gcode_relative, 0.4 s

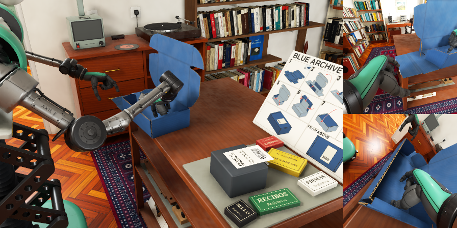R 569 -85 748, 14 1 -99, -10 100 0, 43, tips 17 8 125, 15 88 126, 6 43 74, -10 40 66, -22 39 60. L 449 251 758, 24 -57 -79, -97 -13 -21, 54, tips 16 1 124, 15 -92 125, 6 -44 74, -10 -40 66, -22 -39 60. Base. Camera 188 -1024 1298, 37 81 -46, 91 -42 -2

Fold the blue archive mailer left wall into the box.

T1 G91 G1 X0.0 Y0.0 Z0.0 A0.0 B0.0 C0.0 S48.0
T1 M100 (index) -0.1 -1.2 -0.5
T2 G91 G1 X-21.5 Y14.4 Z-18.1 A-4.3 B-3.0 C-1.1 S44.0
T2 M100 (thumb) 0.1 -5.3 -0.2
T2 M100 (index) 0.0 4.9 -0.3
